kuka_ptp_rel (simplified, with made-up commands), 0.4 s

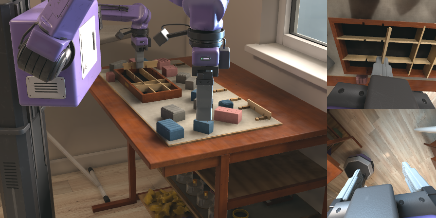R joints 151 0 -42 82 46 -91 -17, 476 -490 319, 0 0 -100, 0 -100 0, 94. L joints 93 136 80 128 -63 -105 46, 204 539 83, -3 -1 -100, 35 -94 0, 3. Torso joints 682. Base. Camera 476 -1411 679, -8 92 -37, 100 9 -1

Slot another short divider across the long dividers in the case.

R: PTP_REL {A1 -0.08, A2 0.27, A3 -0.11, A4 0.15, A5 -0.09, A6 0.36, A7 -0.43}
L: PTP_REL {A1 4.67, A2 0.73, A3 -2.26, A4 0.68, A5 -1.18, A6 -3.81, A7 -26.29}
L: GRIP(0.2)
SET_torso({t1 1.5})
